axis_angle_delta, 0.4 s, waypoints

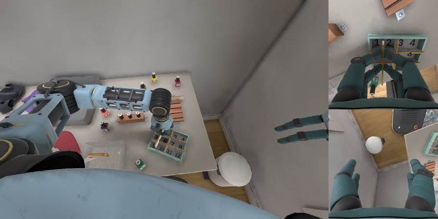R 321 -365 295, 0 0 -100, 0 100 0, 112, tips 19 -66 131, 19 66 131, -19 66 131, -19 -66 131. L 340 59 94, 0 0 -100, -15 -99 0, 0, tips 19 6 130, 19 -7 131, -19 -8 130, -19 5 130. Base. Camera 119 -13 644, 51 14 -85, 23 -97 -2

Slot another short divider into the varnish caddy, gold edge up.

right position: 0.0 0.0 0.0; rotation: 0.78 -0.48 0.40 0.1; thumb: 0.0 0.0 0.0; index: 0.0 0.0 0.0; middle: 0.0 0.0 0.0; ring: 0.0 0.0 0.0
left position: 0.0 0.0 -1.4; rotation: 0.27 -0.34 0.90 0.9; thumb: 0.0 -2.8 -1.9; index: 0.0 4.2 -3.7; middle: 0.0 3.9 -3.3; ring: 0.0 -3.8 -3.4
base: 0.0 0.0 0.0
